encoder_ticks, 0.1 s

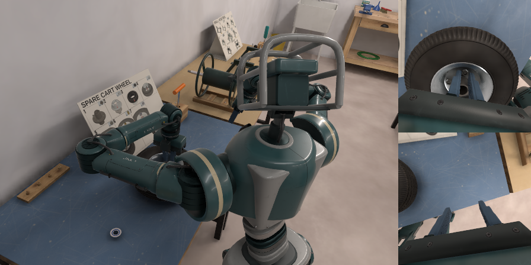R joints 93 56 -69 129 -91 100 41, 392 -199 206, 31 3 -95, 49 -86 14, 64. L joints 84 37 -84 116 -92 94 23, 383 107 85, -1 -1 -100, -83 -56 1, 17. Torso joints 381. Base. Camera -394 574 844, 66 -50 -56, -55 -83 10
3105,2688,1259,3515,1013,3187,2511,64,3007,2467,1091,3371,996,3116,2310,17,381,0,0,2048

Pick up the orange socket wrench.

3105,2688,1259,3515,1013,3187,2511,64,3037,2464,1116,3370,1035,3144,2314,17,381,0,0,2048
